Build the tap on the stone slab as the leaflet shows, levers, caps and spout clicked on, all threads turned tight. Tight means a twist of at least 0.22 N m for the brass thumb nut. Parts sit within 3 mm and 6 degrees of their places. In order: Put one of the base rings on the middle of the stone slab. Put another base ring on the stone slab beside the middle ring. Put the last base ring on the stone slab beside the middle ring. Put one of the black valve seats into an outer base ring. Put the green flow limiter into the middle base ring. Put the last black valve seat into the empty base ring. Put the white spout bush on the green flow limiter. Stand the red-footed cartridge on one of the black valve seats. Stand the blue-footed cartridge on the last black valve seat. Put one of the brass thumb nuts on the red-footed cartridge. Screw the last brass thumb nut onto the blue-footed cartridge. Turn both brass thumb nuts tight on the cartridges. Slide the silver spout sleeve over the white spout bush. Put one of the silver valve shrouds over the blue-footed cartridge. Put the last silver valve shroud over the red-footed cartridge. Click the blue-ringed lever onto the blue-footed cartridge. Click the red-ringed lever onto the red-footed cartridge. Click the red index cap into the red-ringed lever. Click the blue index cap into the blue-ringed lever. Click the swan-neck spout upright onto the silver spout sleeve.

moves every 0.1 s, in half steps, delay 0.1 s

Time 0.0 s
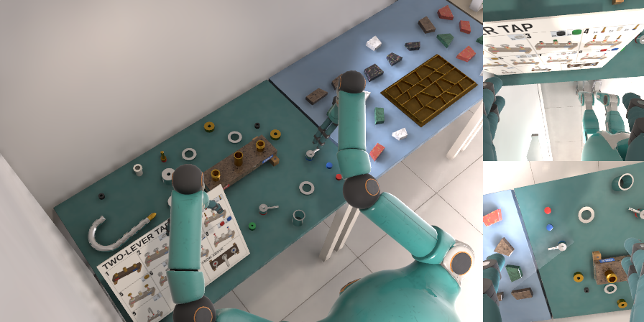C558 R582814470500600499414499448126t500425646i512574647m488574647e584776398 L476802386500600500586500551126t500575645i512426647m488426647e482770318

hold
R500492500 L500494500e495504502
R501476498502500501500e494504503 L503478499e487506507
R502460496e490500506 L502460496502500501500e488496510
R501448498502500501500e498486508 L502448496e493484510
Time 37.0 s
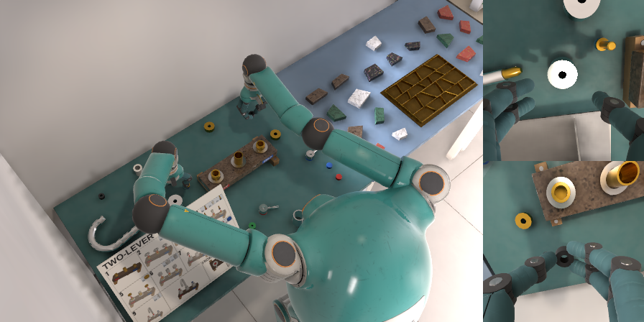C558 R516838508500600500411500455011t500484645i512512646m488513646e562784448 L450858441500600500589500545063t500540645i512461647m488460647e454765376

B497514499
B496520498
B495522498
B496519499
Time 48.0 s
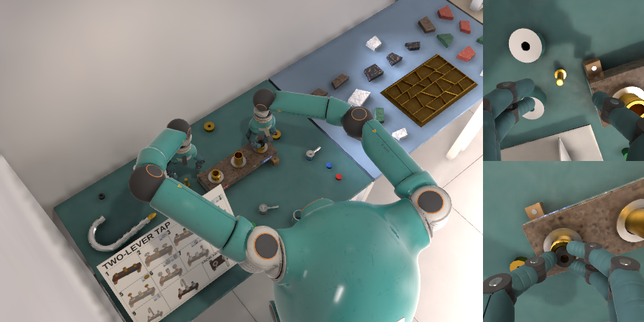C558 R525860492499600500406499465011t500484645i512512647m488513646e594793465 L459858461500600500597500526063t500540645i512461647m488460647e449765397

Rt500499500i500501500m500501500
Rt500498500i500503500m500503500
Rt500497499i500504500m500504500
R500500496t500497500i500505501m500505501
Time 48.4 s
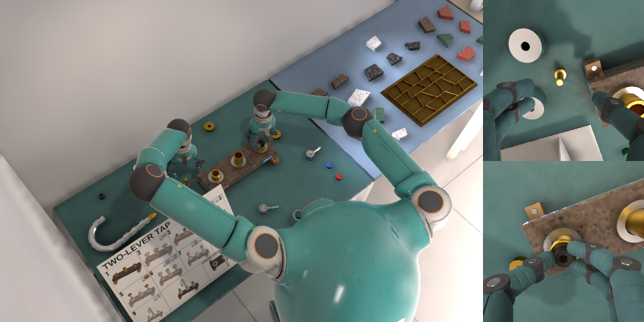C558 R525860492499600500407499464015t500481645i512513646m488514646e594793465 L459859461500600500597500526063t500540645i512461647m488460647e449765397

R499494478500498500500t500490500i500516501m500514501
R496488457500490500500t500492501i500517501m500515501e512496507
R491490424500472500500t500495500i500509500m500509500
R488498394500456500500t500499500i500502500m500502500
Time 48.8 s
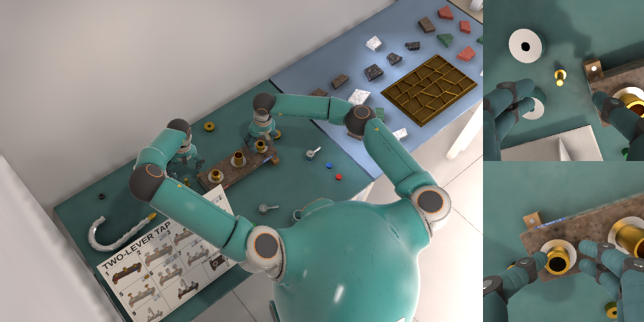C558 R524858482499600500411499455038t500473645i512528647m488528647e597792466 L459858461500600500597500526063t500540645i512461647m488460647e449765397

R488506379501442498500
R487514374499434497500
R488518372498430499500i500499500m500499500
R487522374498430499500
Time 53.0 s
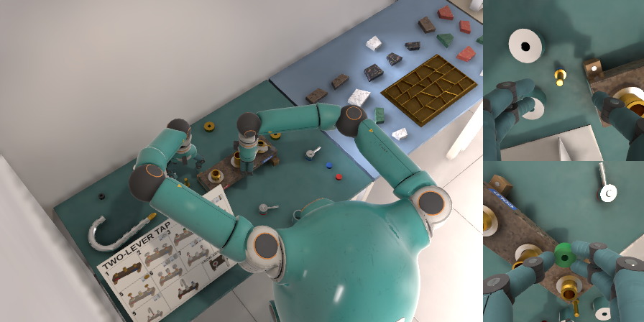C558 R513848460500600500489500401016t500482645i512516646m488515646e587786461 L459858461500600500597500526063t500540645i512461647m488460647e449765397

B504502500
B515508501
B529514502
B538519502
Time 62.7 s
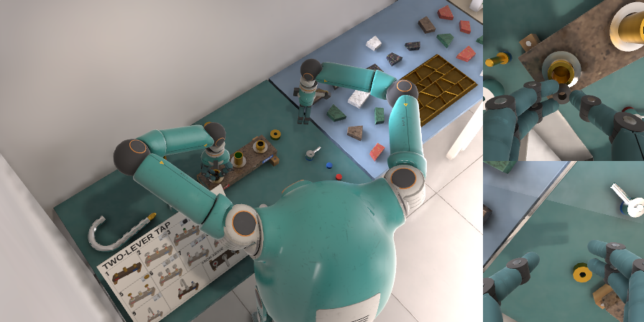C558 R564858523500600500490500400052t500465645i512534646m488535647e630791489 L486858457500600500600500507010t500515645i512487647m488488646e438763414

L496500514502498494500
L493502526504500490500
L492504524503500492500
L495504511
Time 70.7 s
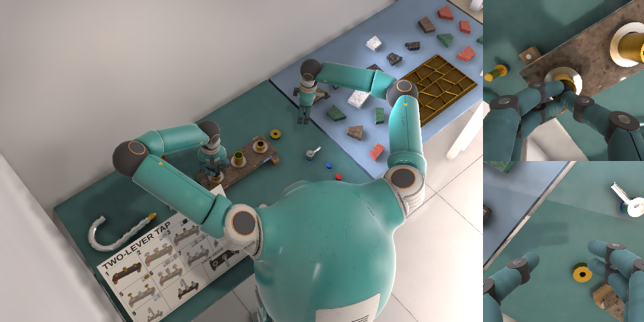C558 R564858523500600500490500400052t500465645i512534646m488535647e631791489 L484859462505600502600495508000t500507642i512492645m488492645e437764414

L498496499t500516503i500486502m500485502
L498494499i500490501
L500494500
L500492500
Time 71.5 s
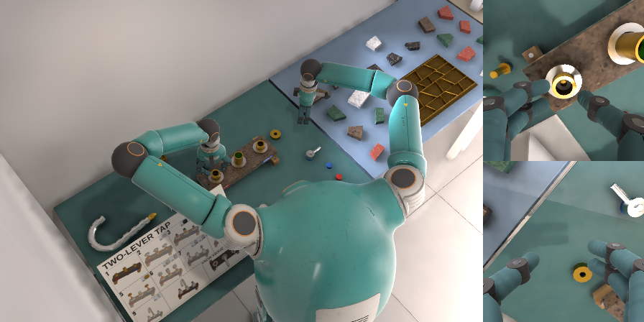C558 R564858523500600500490500400052t500465645i512534646m488535647e631791489 L484856462502600501600498508030t500524646i512477646m488477647e438762414

L504490500
L501494498
hold
hold
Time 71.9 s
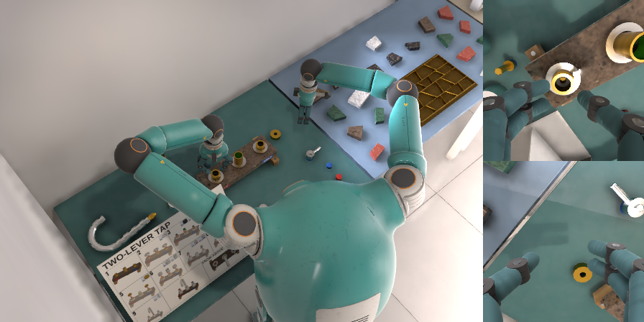C558 R564858523500600500490500400052t500465645i512534646m488535647e631791489 L485854462500600500600500508030t500524646i512477646m488477647e438762414

hold
L478502505t500507500i500493500m500493500
L450504508
L418508514500502500500
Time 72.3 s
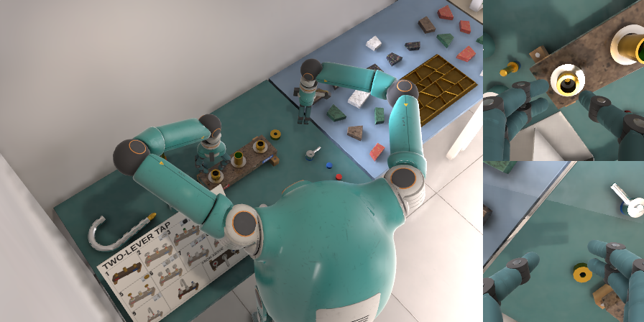C558 R564858523499600500490500400052t500465645i512534646m488535647e631791489 L479854463500600500600500508039t500529646i512473646m488472647e437763412

L394510518502504501500m500498500e480510461
L380510521502506501500
L375510523500508500500
L373514522500506500500
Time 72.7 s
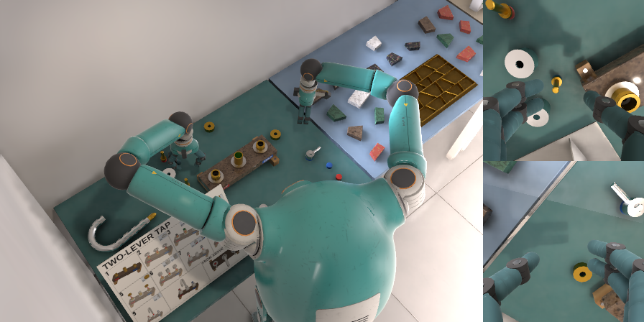C558 R564858523499600500490500400052t500465645i512534646m488535647e631791489 L454856467501600500600499504043t500531646i512471646m488471647e432766404

L375514523502506501500
L375518523501506503500
L380520521501506503500e499520516
L394524518502506501500
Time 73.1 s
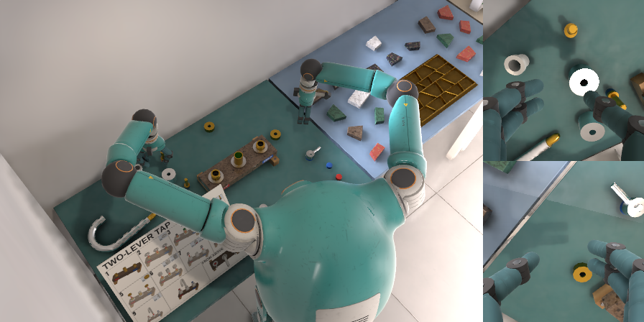C558 R564858523500600500490500400052t500465645i512534646m488535647e631791489 L426860471500600500600500500043t500531646i512470646m488471647e430771404

L415524515
L446522511
L472518506
L491510504
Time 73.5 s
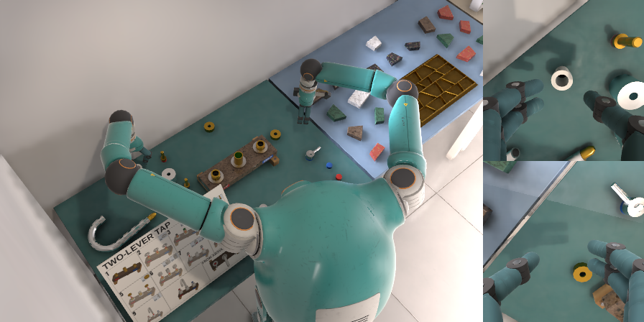C558 R564858523500600500490500400052t500465645i512534646m488535647e631791489 L413865473501600500600499499043t500531646i512470646m488471647e430776408

L497502501
hold
hold
L504526500499500502500t500495500i500505500m500505500
L509550501
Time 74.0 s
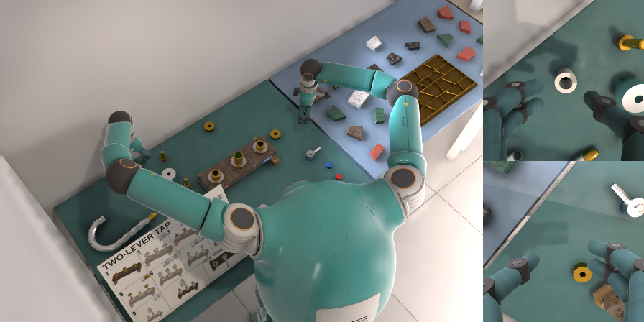C558 R564858523500600500490500400052t500465645i512534646m488535647e631791489 L413867474500600500600500499042t500530646i512471646m488471647e431777409

L507552500t500495500i500505500m500505500
L503534499t500494500i500505500m500505500
L500518500t500495500i500505500m500505500
L500506500t500494500i500505500m500505500
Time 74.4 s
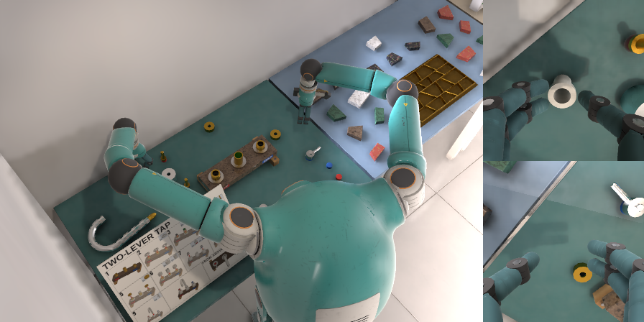C558 R564858523500600500490500400052t500465645i512534646m488535647e631791489 L414875474499600500600501499028t500523646i512478646m488478647e431781411

Lt500495500i500505500m500505500
Lt500499500i500499500m500502500
Lt500495498i500503499m500503499
Lt500490496i500507498m500507498
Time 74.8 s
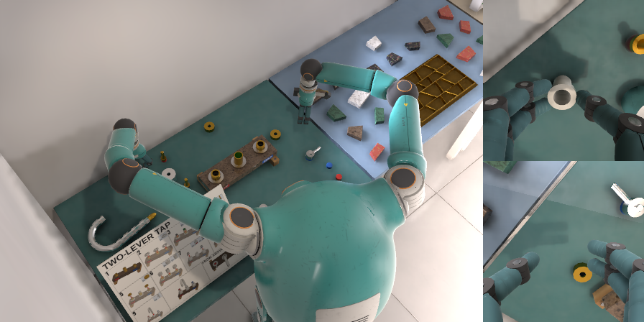C558 R564858523500600500490500400052t500465645i512534646m488535647e631791489 L414875474499600500600501499025t500521646i512479647m488480647e431781411

Lt500486494i500511496m500510496
Lt500487495
Li500511497m500511497
L502496501m500510497
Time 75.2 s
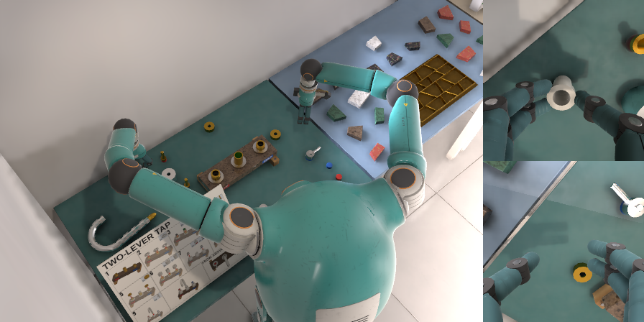C558 R564858523500600500490500400052t500465645i512534646m488535647e631791489 L414876474499600500600501499022t500519645i512480646m488480646e431781411

L512482500
L527464498
L556450497e502458485
L582442497
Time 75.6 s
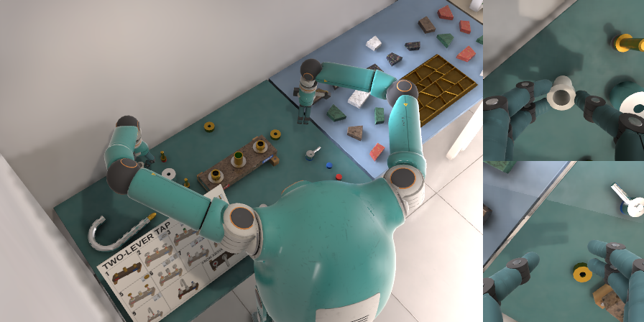C558 R564858523500600500490500400052t500465645i512534646m488535647e631791489 L420869473499600500600501499022t500519645i512480647m488480646e431776408

L601442497
L611450497
L615454497
L616458495e518466516
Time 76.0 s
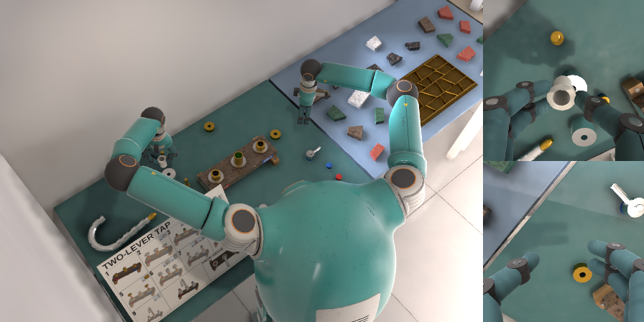C558 R564858523500600500490500400052t500465645i512534646m488535647e630791489 L444857473499600500600501498022t500519645i512480647m488480646e432768407

L618464496
L623466497
L623470497498500499500
L618472496
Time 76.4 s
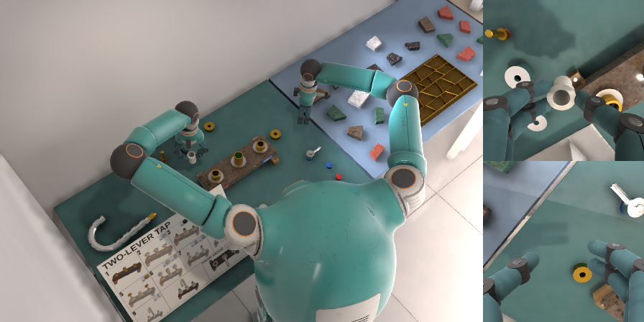C558 R564858523500600500490500400052t500465645i512534646m488535647e630791489 L471849473499600500600501498022t500519645i512480647m488480646e438761413

L621476496e542472550
L620480498e552472556
L601488497e550482553
L580494496e543486541
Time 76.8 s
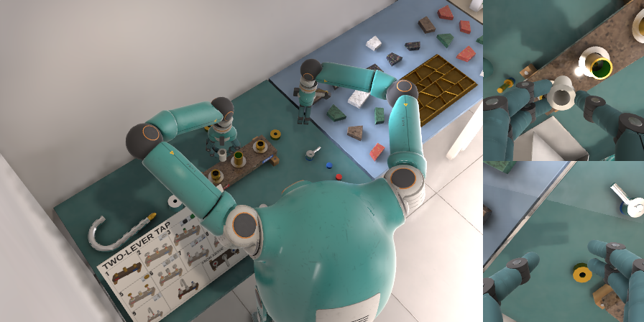C558 R564858523499600501490500400052t500465645i512534646m488535647e630791489 L496845472499600500600501498022t500519645i512480647m488480646e448756425

L554504496
L531504500
L513508499
hold
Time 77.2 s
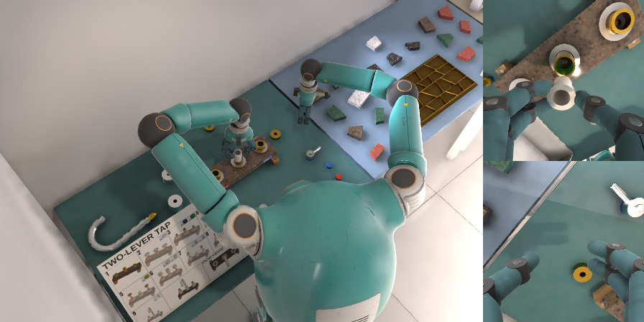C558 R564858523500600500490500400052t500465645i512534646m488535647e630791489 L505846472499600500600501499022t500519645i512480647m488480646e453755430

hold
hold
L500504519
L499506535
L500506531
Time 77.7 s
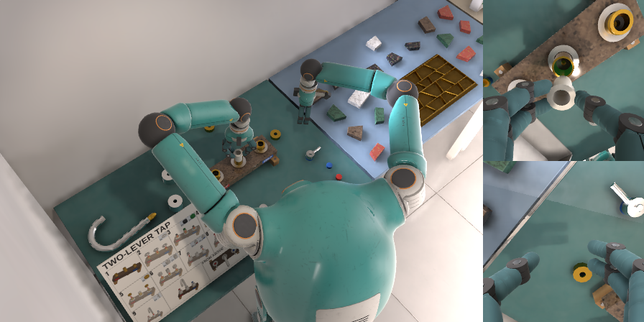C558 R564858523500600500490500400052t500465645i512534646m488535647e630791489 L505846474499600500600501498022t500519645i512480647m488480646e454757432

L499506516
L500508504
L500512500
L500510500
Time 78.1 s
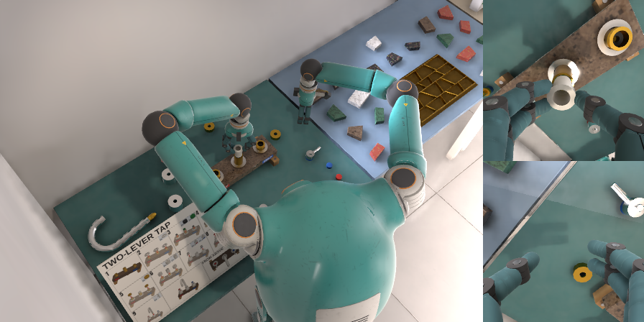C558 R564858523500600500490500400052t500465645i512534646m488535647e630791489 L504848478499600500600501498022t500519645i512480647m488480646e455758433

hold
hold
hold
L500514500
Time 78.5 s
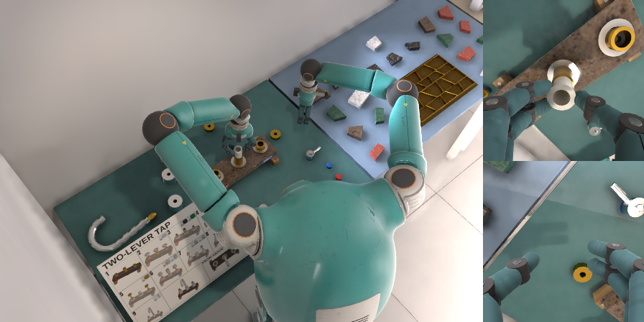C558 R564858523500600500490500400052t500465645i512534646m488535647e630791489 L504849478499600500600501498022t500519645i512480647m488480646e455758433

L500530500
L500532500
L500524500
L500514500
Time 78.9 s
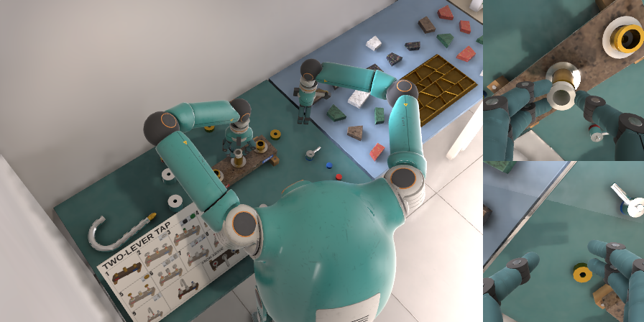C558 R564858523500600500490500400052t500465645i512534646m488535647e630791489 L504855478499600500600501498022t500519645i512480647m488480646e455762435

hold
hold
Lt500491497i500508497m500508497
Lt500497499i500503499m500503499
Lt500501500i500499500m500499500
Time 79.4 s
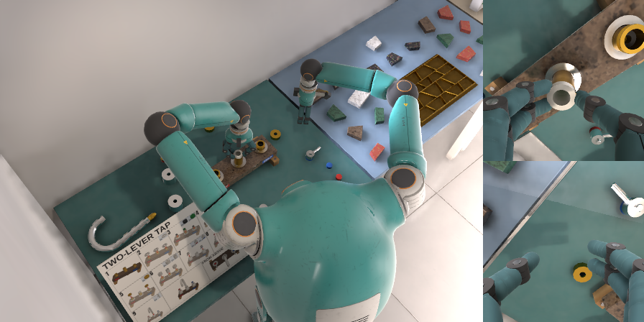C558 R564858523500600500490500400052t500465645i512534646m488535647e630791489 L504856478499600500600501498023t500520645i512480646m488480646e455762435

Lt500502500i500498500m500498500
L500496500t500503500i500497500m500496500
L497490501t500504500i500496500m500496500
L485478502t500506500i500494500m500494500
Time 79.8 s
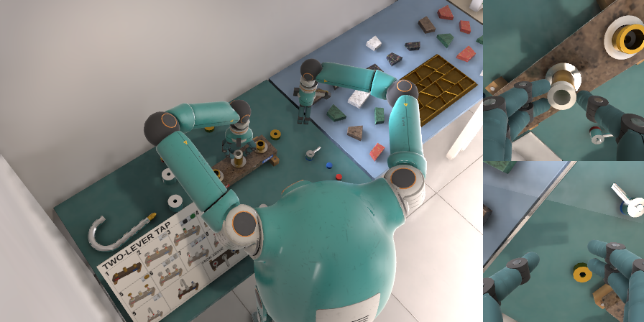C558 R564858523500600500490500400052t500465645i512534646m488535647e630791489 L504855478499600500600501498030t500524645i512477647m488477647e455761435

L465470506t500505500m500495500
L429476512e467492463
L395488517t500502500e454502452
L377502519e452516453
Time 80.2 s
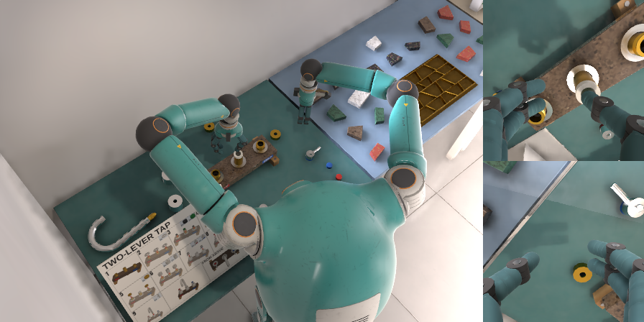C558 R564858523500600500490500400052t500465645i512534646m488535647e631791489 L489850480500600500600500498039t500529645i512472647m488472647e447760427

L371516520e457524459
L371524520500500500500e465526466
L371530520e471530475
L374540520e478536486
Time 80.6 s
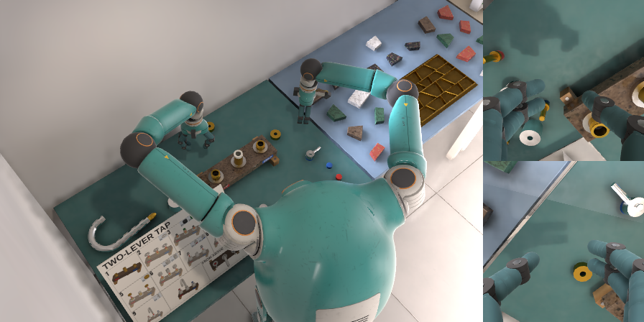C558 R564858523500600500490500400052t500465645i512534646m488535647e631791489 L461855484500600500600500499040t500529645i512472647m488472647e439767420

L381540520e484536495
L398540516e490534501
L419542513e495536508
L450530511e499526509
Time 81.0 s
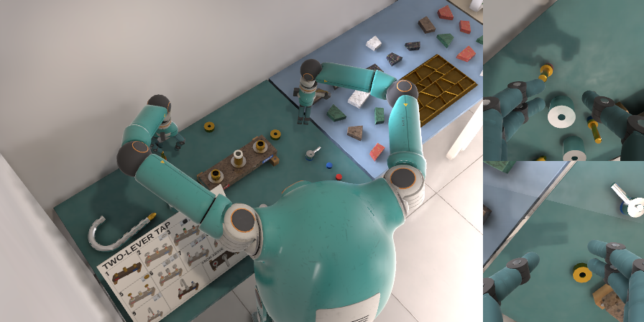C558 R564858523500600500490500400052t500465645i512534646m488535647e631791489 L438864487500600499600500499040t500529645i512472647m488472647e437775420

L473524505e501514506
L490512501
L497504501
hold
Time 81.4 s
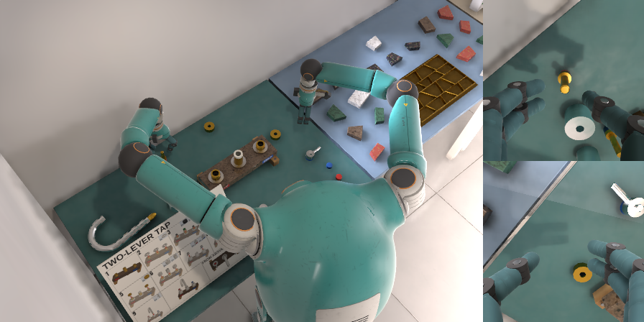C558 R564858523500600500490500400052t500465645i512534646m488535647e630791489 L434867488500600500600500498040t500529645i512472647m488472647e437777421

hold
L506516502501500498500t500496500i500504500m500504500
L508534503t500495500i500505500m500505500
L506546502t500495500i500505500m500505500
L503552499t500495500i500505500m500505500
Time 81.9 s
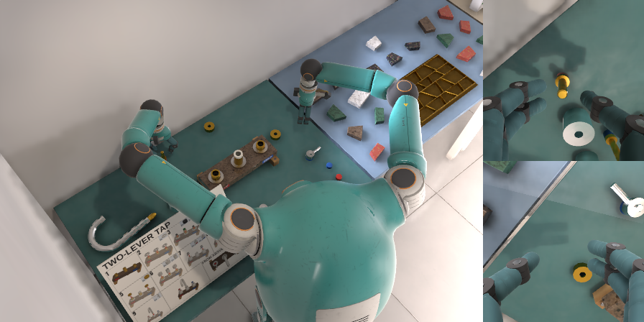C558 R564858523500600500490500400052t500465645i512534646m488535647e630791489 L435872488501600500600499499033t500525645i512475647m488475647e437780423

L500546500t500495500i500505500m500505500
L500534500t500495500i500505500m500505500
L500518500t500495500i500505500m500505500
Lt500495500i500505500m500505500
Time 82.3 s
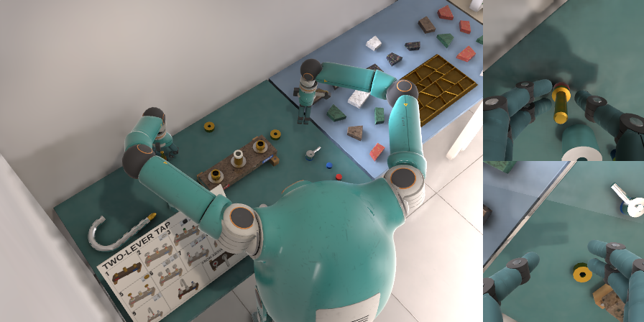C558 R564858523500600500490500400052t500465645i512534646m488535647e630791489 L435881488501600500600499498021t500520645i512481647m488481647e438785424

Lt500495500i500505500m500505500
L500500500t500495500i500505500m500505500
Lt500501500i500502500m500501500
Lt500496498i500504498m500503498
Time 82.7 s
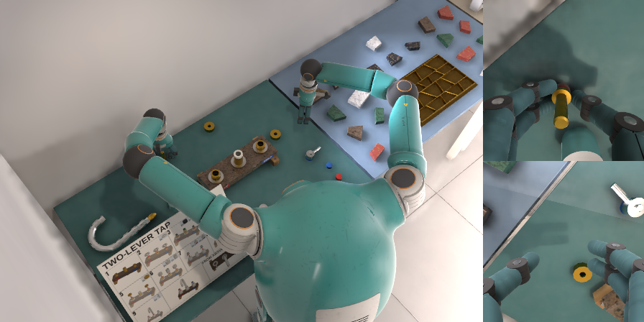C558 R564858523500600500490500400052t500465645i512534646m488535647e630791489 L435881488500600500600500498013t500516646i512485647m488485647e438785424

Lt500490496i500507497m500507497
Lt500486494i500509496m500509496
hold
L501496498i500509497m500509497
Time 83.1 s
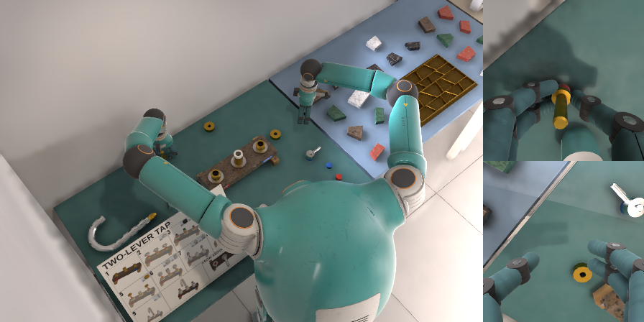C558 R564858523500600500490500400052t500465645i512534646m488535647e630791489 L435881488500600500600500498011t500514645i512486646m488486646e438785424

L508480495
L516462489
L538446477
L560438462
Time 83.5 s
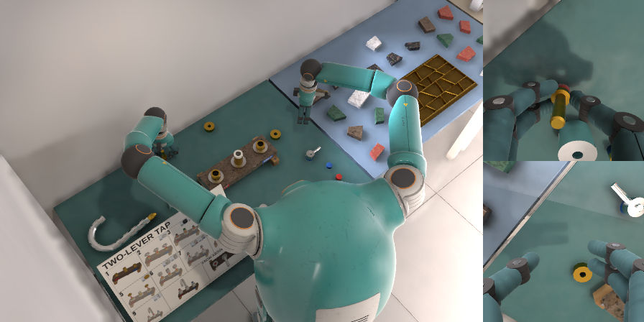C558 R564858523500600500490500400052t500465645i512534646m488535647e630791489 L438875486500600500600500499011t500514645i512486647m488486646e436779421

L578438452
L586444446e497448467
L593452443
L597458440
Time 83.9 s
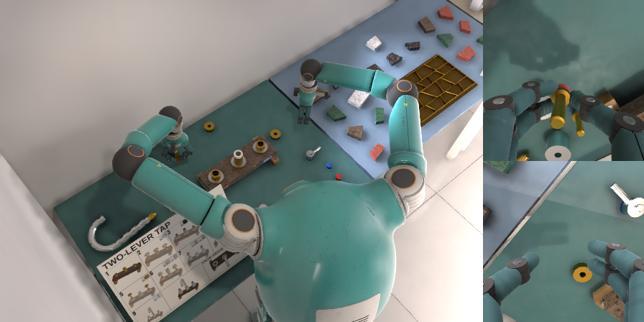C558 R564858523500600500490500400052t500465645i512534646m488535647e630791489 L456862476500600501600500498011t500514645i512486647m488486646e435767413

L598466439
L594472441t500489496i500510496
L581484450
L566496459e511484512
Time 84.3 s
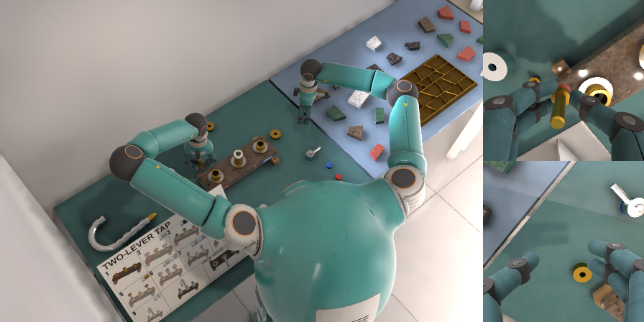C558 R564858523500600500490500400052t500465645i512534646m488535647e630791489 L477855463500600501600500498011t500514645i512486646m488486646e436763411

L542504475
L523508486
L510506495498500499500
hold
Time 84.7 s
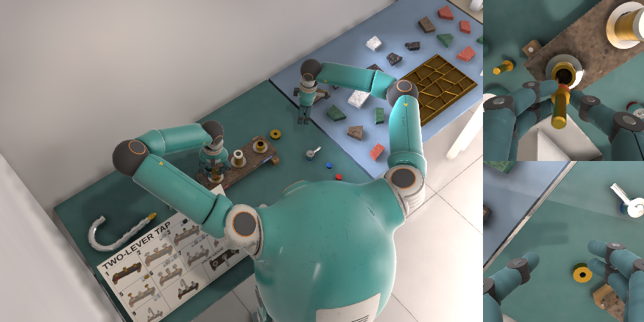C558 R564858523500600500490500400052t500465645i512534646m488535647e631791489 L485856458500600501600500498011t500514645i512486646m488486646e438762414

hold
L500500500
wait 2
L499504513
L498508525
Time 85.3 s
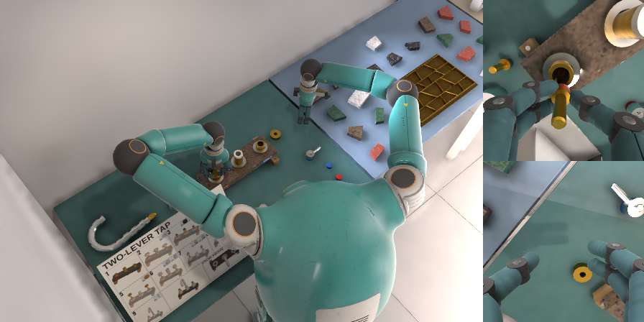C558 R564858523500600500490500400052t500465645i512534646m488535647e631791489 L485856458500600500600500498011t500514645i512486646m488486646e438762414

L499506521
L498504511
L500508504
L499514502
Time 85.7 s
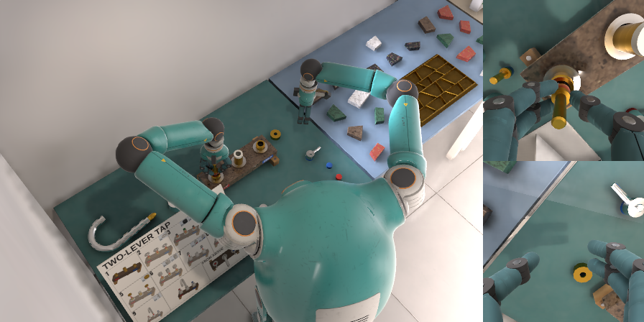C558 R564858523500600500490500400052t500465645i512534646m488535647e631791489 L485858462501600500600499498011t500514645i512486646m488486646e439763417

hold
L500502500
hold
hold
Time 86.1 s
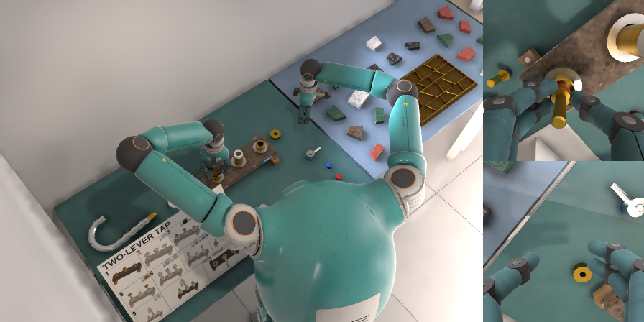C558 R564858523500600500490500400052t500465645i512534646m488535647e631791489 L485859462500600500600500498011t500514645i512486646m488486646e439764417

L500502500t500494498i500505499m500505499
L500504500t500501500i500501500m500501500
Lt500501500i500499500m500499500
Lt500502500i500497500m500497500
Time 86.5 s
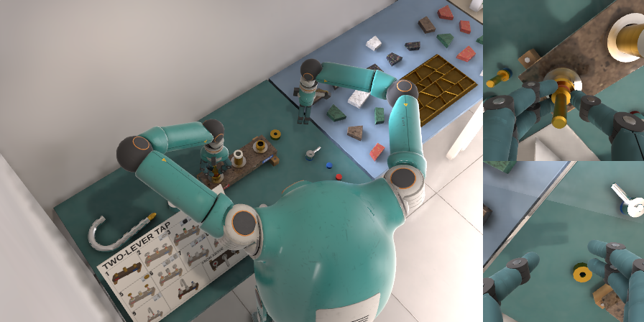C558 R564858523500600500490500400052t500465645i512534646m488535647e631791489 L485860462500600500600500498013t500516645i512485647m488485647e439764417

Lt500503500i500496500m500496500
L499500502500498500500t500508500i500491500m500491500
L490490512500488500500t500508500i500490500m500490500
L478482524500474500500t500505500i500494500m500493500
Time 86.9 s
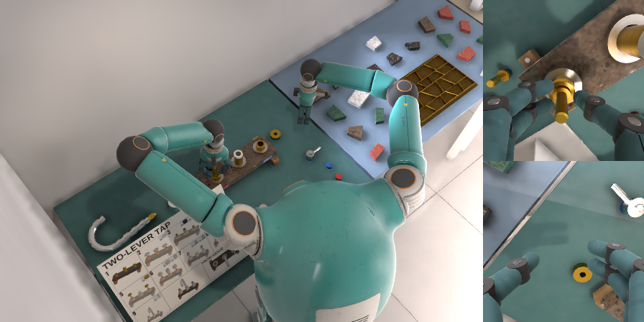C558 R564858523500600500490500400052t500465645i512534646m488535647e631791489 L484859463500600500600500502028t500523646i512478647m488478647e439764417

L467484534500454500500i500498500m500498500
L458492537500438500500e501496498
L453500529500430500500m500501500e501496498
L451506518500428500500
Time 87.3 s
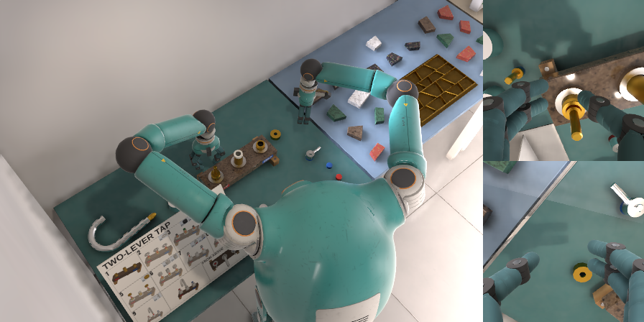C558 R564858523499600500490500400052t500465645i512534646m488535647e630791489 L475857470501600500590499544032t500524646i512476647m488476647e439763416

L451512502499430502500
L453512492501430503500
L456518479502430501500
L460522470500432500500
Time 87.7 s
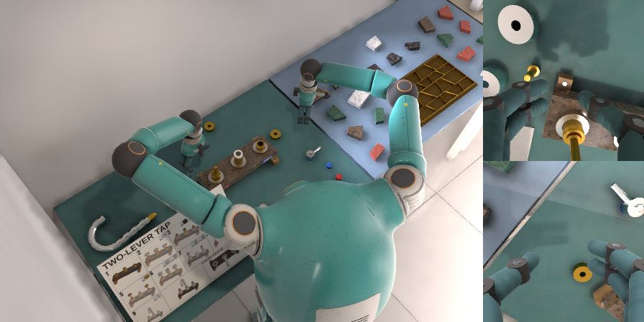C558 R564858523500600500490500400052t500465645i512534646m488535647e631791489 L465860469500600500554500584031t500524646i512476647m488476647e436764411

L464524463500438500500e486504470
L471526463500448500500e488502471
L482522472500470500500
L491518485
